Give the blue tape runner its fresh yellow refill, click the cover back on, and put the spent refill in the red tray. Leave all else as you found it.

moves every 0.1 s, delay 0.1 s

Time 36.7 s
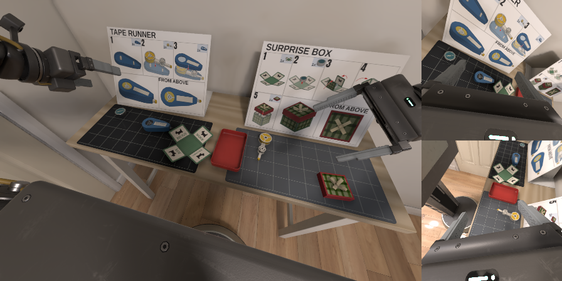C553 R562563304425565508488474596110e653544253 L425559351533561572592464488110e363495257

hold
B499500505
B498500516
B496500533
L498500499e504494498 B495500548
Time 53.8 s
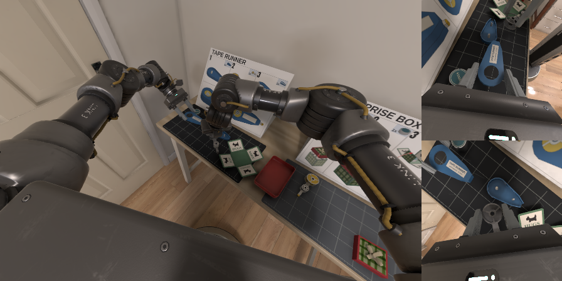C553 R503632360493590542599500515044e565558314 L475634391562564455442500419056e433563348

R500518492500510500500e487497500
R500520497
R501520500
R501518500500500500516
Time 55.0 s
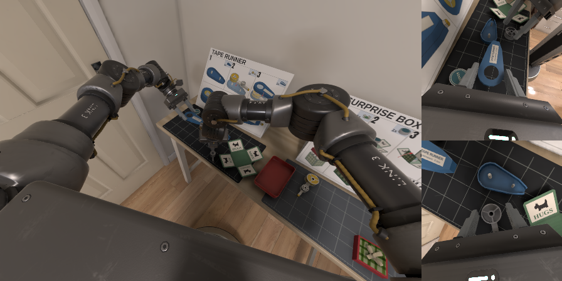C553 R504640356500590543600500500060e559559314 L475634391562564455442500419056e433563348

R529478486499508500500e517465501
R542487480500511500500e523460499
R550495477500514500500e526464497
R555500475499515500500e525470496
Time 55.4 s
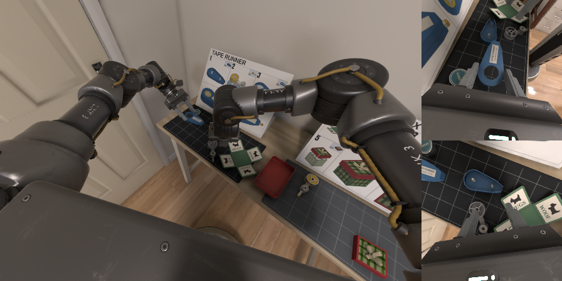C553 R516633350505590543599500489060e566546314 L475634391562564455442500419056e433564348

R555500475499516500500e526475495
R556501474499516500500e528485495
R555501474499516500500e528484493
R555501474499516499500e527482492
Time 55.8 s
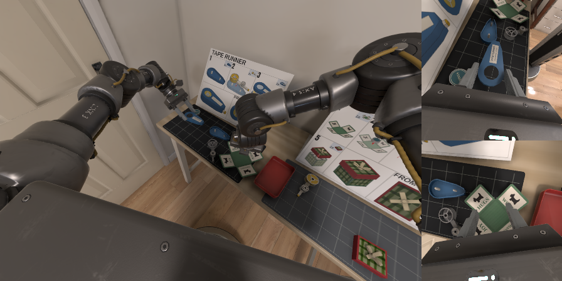C553 R541633339514590540594501465060e580535312 L475634391562564455442500419056e433564348

R555500474499515499503e528486491
R554500474499515500500e533491490
R555500474499516500500e536496489
R555500474500516500500e537498487
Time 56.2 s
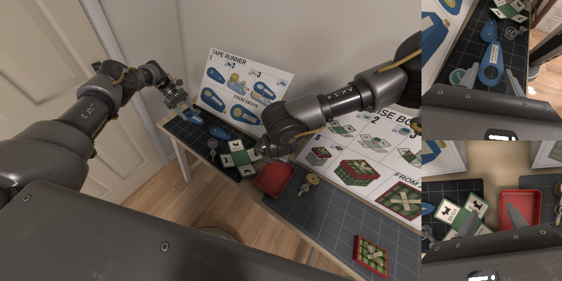C553 R561633330522591536585501448063e590531309 L475634391562564455442500419056e433563348

R554500474500515499500e536498486
R554500474499515499500e537498483
R553501475499515500500e540499479
R550506476500513500500
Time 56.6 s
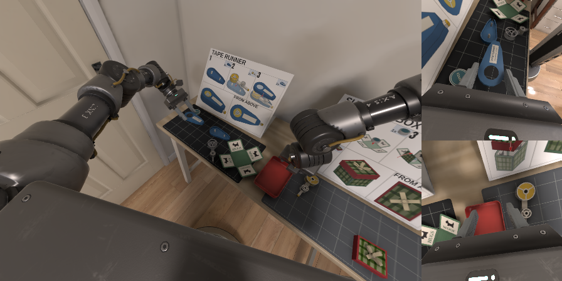C553 R583633319529591530572500431063e605530303 L475634391562564455442500419056e433563348

R545510478500509500500
R534513483499505499500
R523513489
R511508495
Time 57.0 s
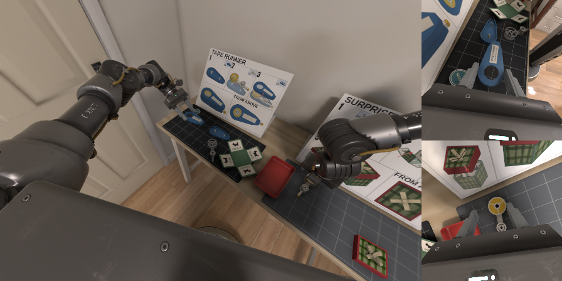C553 R599637311533591527564500423063e620533294 L475634391562564455442500419056e432563348

hold
hold
hold
hold
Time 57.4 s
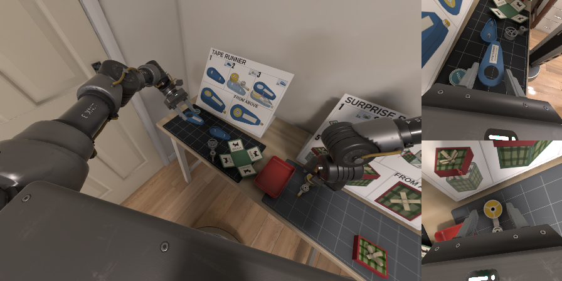C553 R601638310533591526564499423063e623535292 L475634391562564455442500419056e433563348

R502505501
R503509501
R504511501
R504510501
R503506501
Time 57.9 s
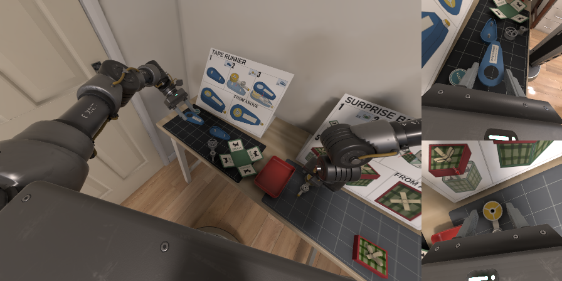C553 R602641311533591526564499423063e624538292 L475634391562564455442500419056e433563348

R501502500
hold
R499500500501500500474
hold
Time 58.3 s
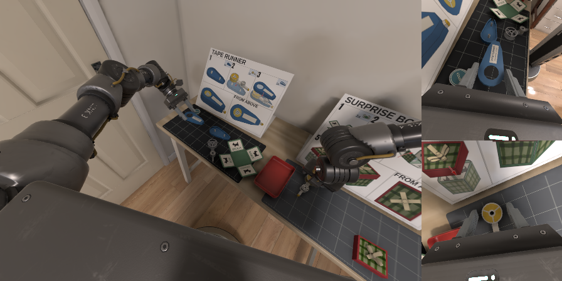C553 R603643311533591526564499423063e625539292 L475634391562564455442500419056e433563348

hold
hold
hold
hold
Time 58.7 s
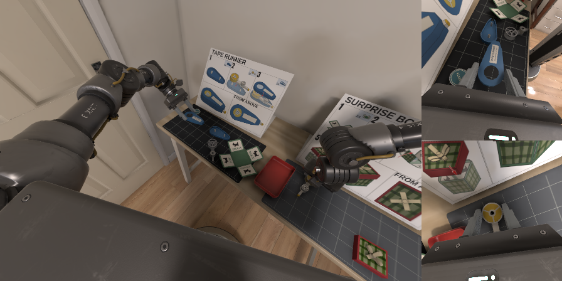C553 R603643311533590527564500423044e625539292 L475634391562564455442500419056e433563348

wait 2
R500489500500500501504
R498478501500499501500
R492469505500496500500e494470498
R485468510500491499500
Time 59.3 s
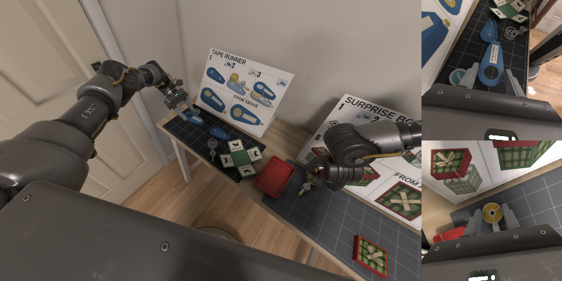C553 R602639311532591527564501423044e626536290 L475634391562564455442500419056e432563348

R478476516500486499500
R473489519499483500500
R472498520500482500500
R472500520500481501500
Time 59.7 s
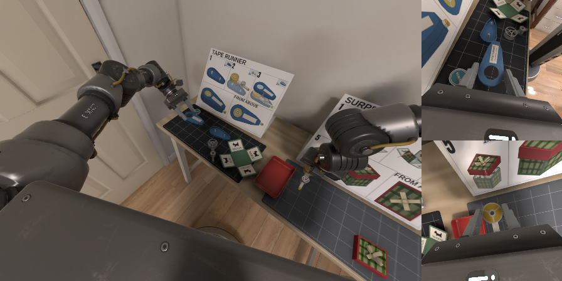C553 R594630317528591532576500435044e622528292 L475634391562564455442500419056e433563348

R471500520500480501500
R471499520500481500500
R471500519501481500500e493503506
R471500519501481501500e494503505
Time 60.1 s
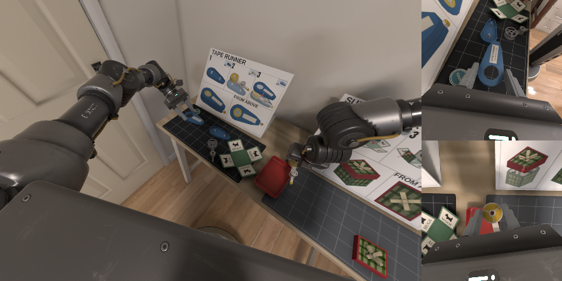C553 R583630325518591538591500458044e618530295 L475634391562564455442500419056e433563348

R472500519500481501500
R472499519500481500500
R471500518500481500500
R471499519501481500500
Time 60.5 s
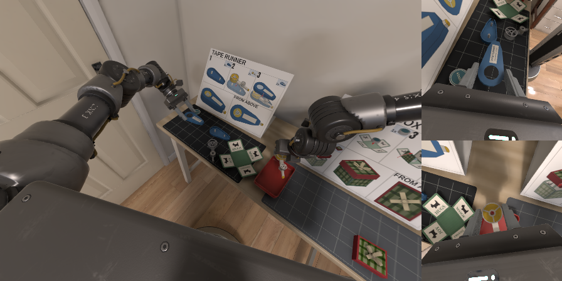C553 R571630333507591541599500484044e616531297 L475634391562564455442500419056e433564348

R471499519500481501500
R471500518500481501500
R471500518500481501500
R471500518501481500500e489503507
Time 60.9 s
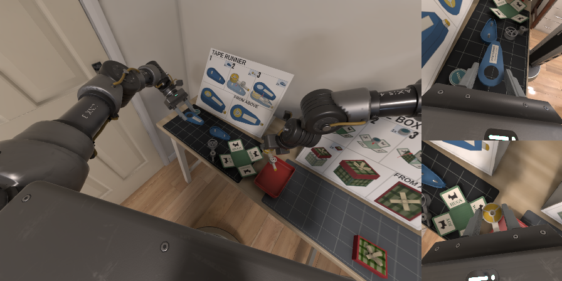C553 R559630341495591542599500511044e613534299 L475634391562564455442500419056e433563348

R471499518501481500500
R471499518500481500500
R471499517500481500500
R472499517500481501500
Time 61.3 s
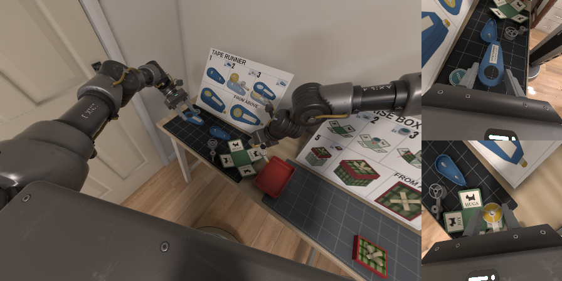C553 R547630349484591539593500537044e608536302 L475634391562564455442500419056e433563348

R472500517500481501500
R472500517500481500500
R471500517501481500500
R470500518501481500500
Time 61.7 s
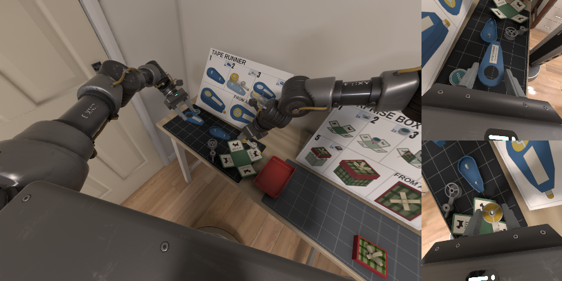C553 R535630356474591533579500561044e601538306 L475634391562564455442500419056e433563348

R468503520500482500500e470505511
R467506521500484500500e464507512
R472509518500490500500e467510510
R479510513e475511507
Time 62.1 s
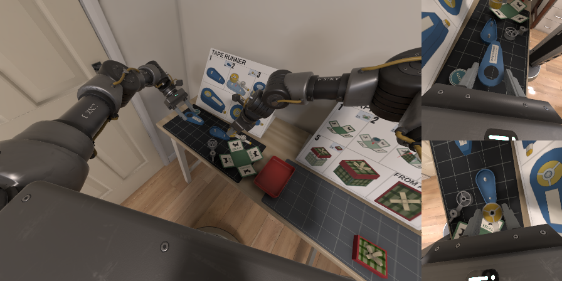C553 R522631364467591525561500579044e589540311 L475634391562564455442500419056e433563348

R489506507e488506503
R497502502e496502501
R501500500e500500500
hold
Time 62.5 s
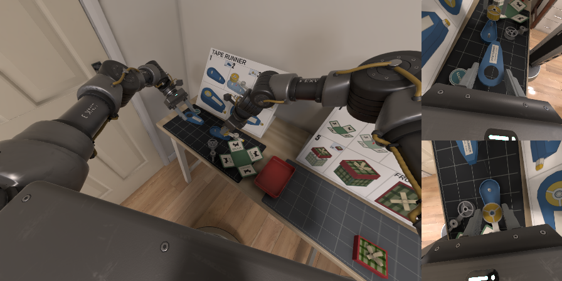C553 R517634367466591525558500581044e582543312 L475634391562564455442500419056e433563348

hold
R492502506
R484504511
R478506515
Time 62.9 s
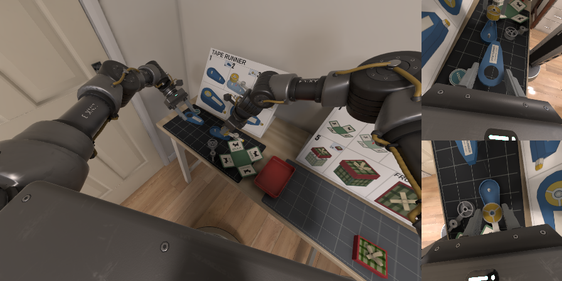C553 R516634368466591525558500581044e581543313 L475634391562564455442500419056e433563348

R477506517
R479508515
R484509511
R492509506
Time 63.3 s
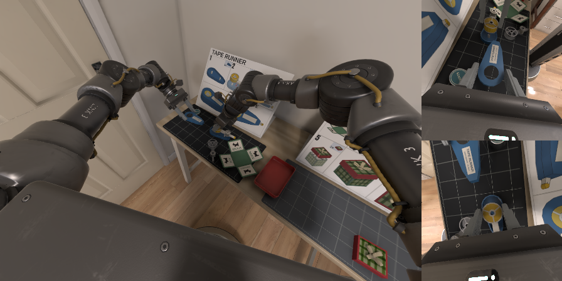C553 R507637375466591524558500581044e569548314 L475634391562564455442500419056e433563348

R498510502
R500510500
R500510500
R500507499
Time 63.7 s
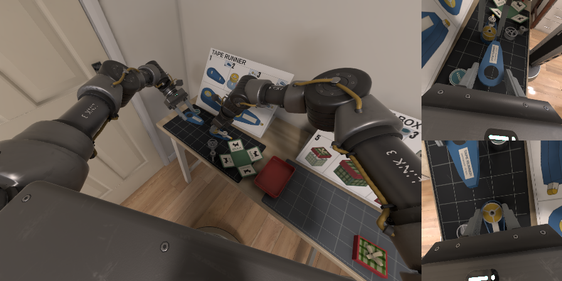C553 R505641376466591524558500581044e565552315 L475634391562564455442500419056e433563348

hold
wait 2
R500501500500500500514
hold
hold
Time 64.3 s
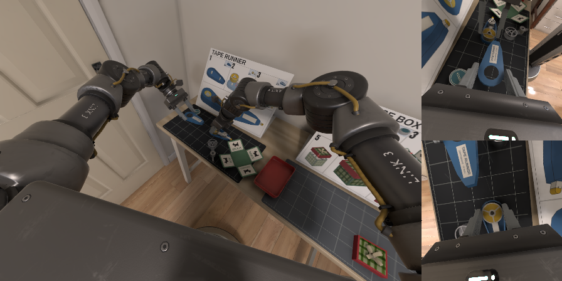C553 R505643376466591525559500581044e565553315 L475634391562564455442500419056e433563348

hold
hold
hold
R501494498
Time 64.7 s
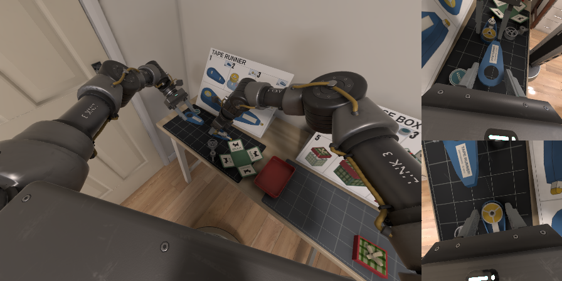C553 R505643376466591525559500581058e565553314 L475634391562564455442500419056e433563348

R502485496500501500500
R505481491500506500500
R509484483500513500500
R513490477500517500500 L503500497
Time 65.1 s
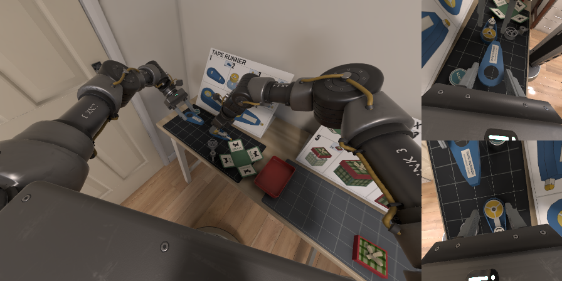C553 R506637374467591527563500578058e568549314 L475634391562564455442500419056e433563348

R513494476500519500500 L508501491
R513496476500519500503 L513502483
R513498476500519500500 L518502476
R512498476499519500500 L521502471
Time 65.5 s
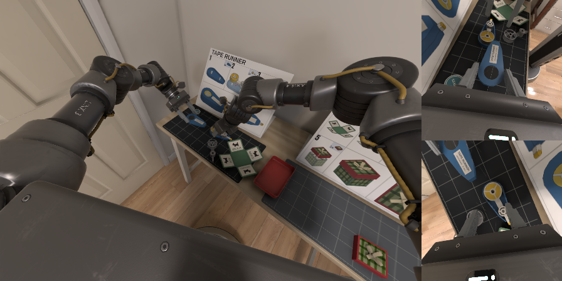C553 R512635364475590535581500558058e577546313 L479635386562564455442500419056e430560348

R513498477499519500500 L522502470
R513498476500519500500e502493499 L520502473
R513499476500519500500 L516502480
R513498476499519499500 L510501488
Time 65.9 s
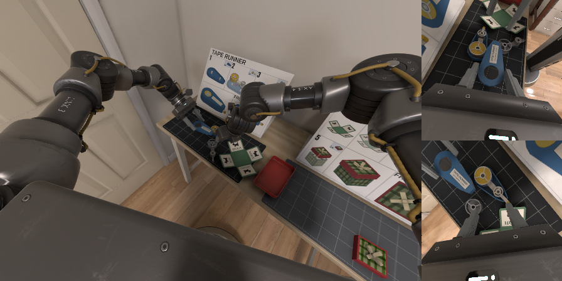C553 R517634354485590540594500534061e580544313 L488636375562564455442500419056e421557347

R513497476499519499500
R513498477500518500503
R511499479500517500500
R508499485500512500500 L500500499
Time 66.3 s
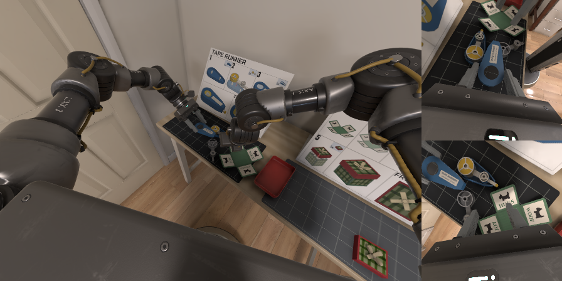C553 R522633345496590542600501509061e579542313 L489636373562564455442500419056e420557347

R504499493500506499500
hold
hold
hold
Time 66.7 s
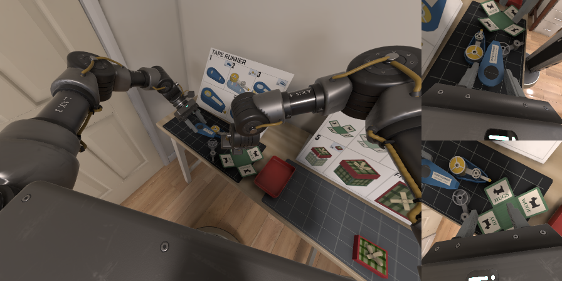C553 R524633342500590543600500500064e577541313 L489636372562564455442500419056e420557347

hold
L511500501
L521500502
L531500503
L535500504501500500500
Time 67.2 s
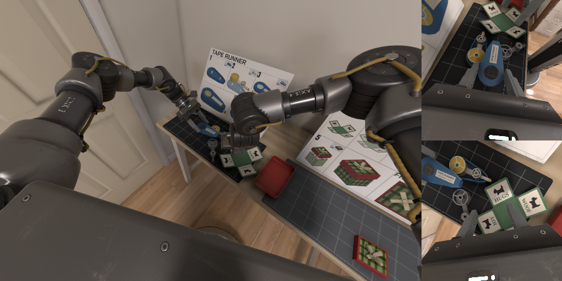C553 R524633342500590543600500500064e577541313 L494636373562564455442500419056e423558348

L533502504
L526504503
L515507502500500500500
L506509501
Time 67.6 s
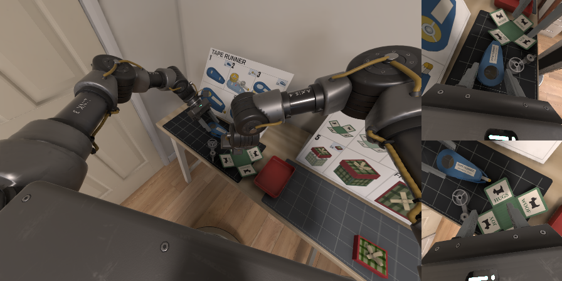C553 R524633342500590543600500500064e577541313 L506637374562564455441500419056e434560349

L501510500
L500509500
L500505500
hold
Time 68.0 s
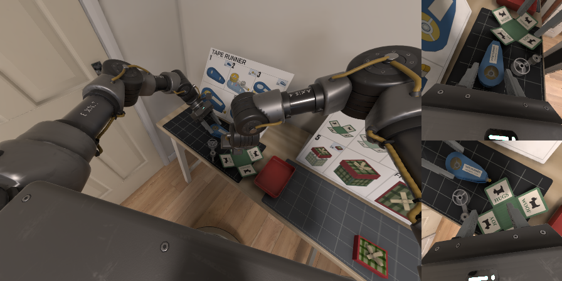C553 R524633342500590543600500500064e577541313 L508641375562564455441500419056e437563348

hold
L499501500500500501513
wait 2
L500501499
hold
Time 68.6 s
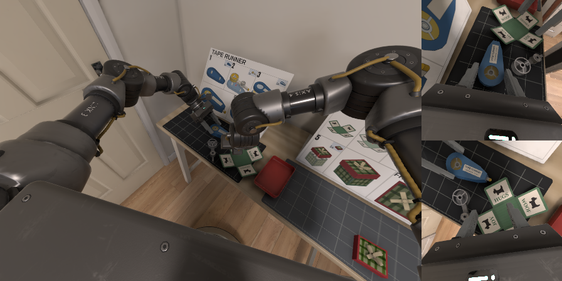C553 R524633342500590543600500500064e577541313 L508641375562565455441500419056e437563349

hold
hold
hold
L500495500
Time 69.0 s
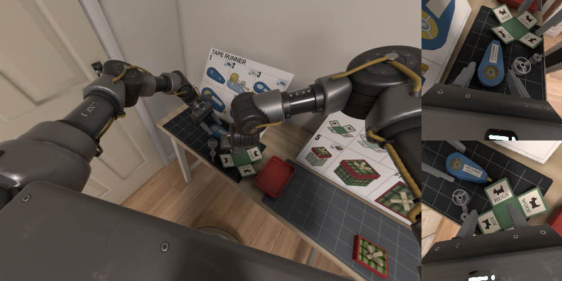C553 R524633342500590543600500500064e577541313 L508641374561565455441500419069e437563348

L500488500
L502485499502500502489
L504488497505500506500
L507494495507500510475
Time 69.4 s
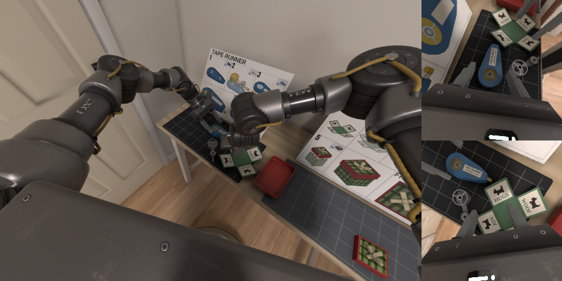C553 R524633342500590543600500500064e577541313 L508637374560567456441500419064e436560349

L509498494509500513500
L510500493510500514485
L510500493510500514500
L508503494509500512496
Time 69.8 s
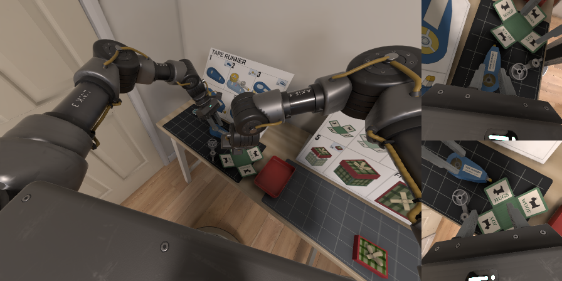C553 R524633342500590543600500500064e577541313 L511636372547581466442500419029e438551349

L505507496506500509500
L502510498503500505500
L500510500
L500510500
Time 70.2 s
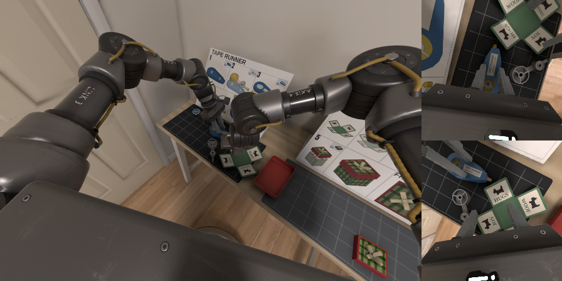C553 R524633342500590543600500500064e577541313 L513639371538588472442500419026e444548349

L500511500
L500513500
hold
hold
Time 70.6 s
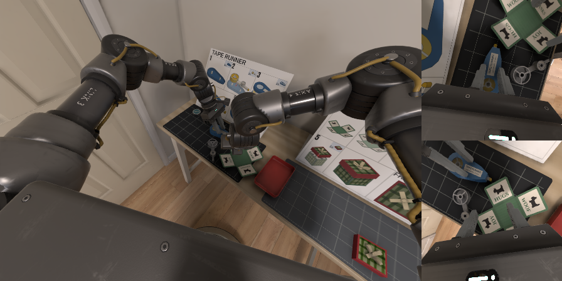C552 R524633342500590543600500500064e577541314 L514640371539588473442500419026e445549350

R494503506 L499502499
R486505510 L499491500500500501505
R476507516499500500500 L498479502500500500500
R469507519 L494469505500499499530
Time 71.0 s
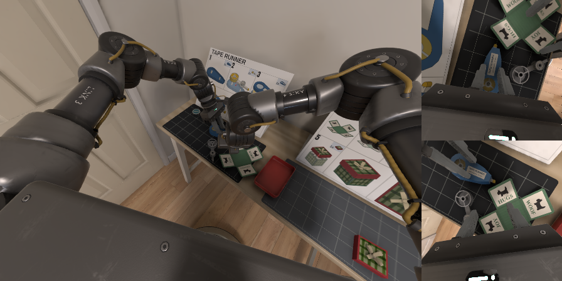C553 R518634345500591542600500500064e572543313 L513636371538588473442500419032e443545348

R465508521 L485471509500496500500
R466508521 L478477515500494500538
R473507517 L474483520500493500500
R482505512 L473486521500493500530
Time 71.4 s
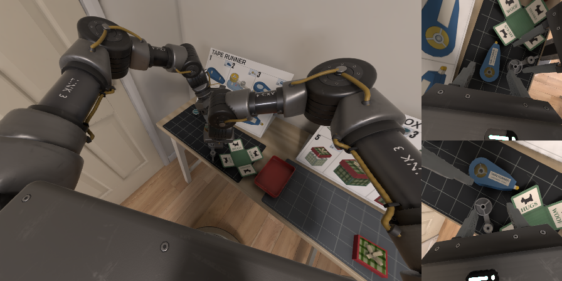C553 R506638354500591542600499500064e559548314 L506626376540588476448500415083e436539348

R491503506 L476487518500494500500
L482489513500495500500
L490493508
hold
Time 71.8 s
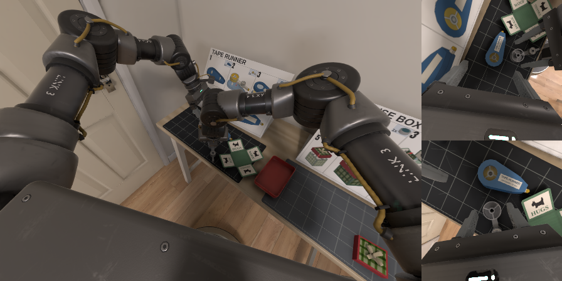C553 R503638355500591542600500500064e556549314 L498622382542588479454500411100e431537348

hold
L500501500
hold
R500499500
hold
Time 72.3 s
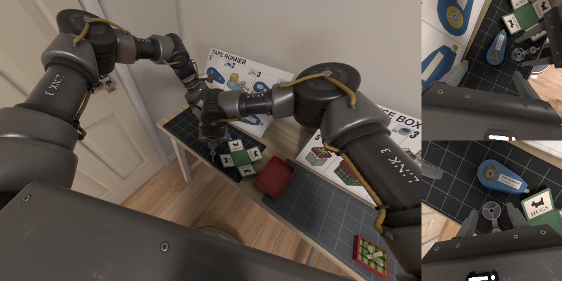C553 R503638355500591542600500500064e556549314 L497622383542588479454500411100e431537348

hold
hold
R500504501
R499508502500499500500
R498511502
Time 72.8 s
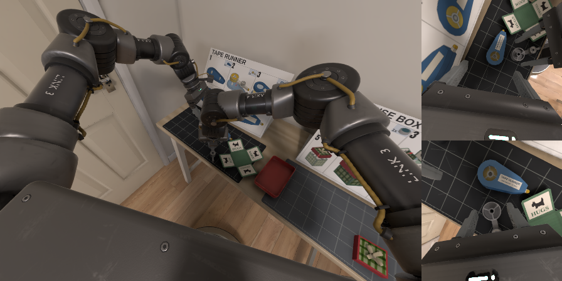C553 R503639355500591542600500501064e556549314 L497622383542588479454500411100e431537348

R498510502500499501500
R499506501
hold
hold
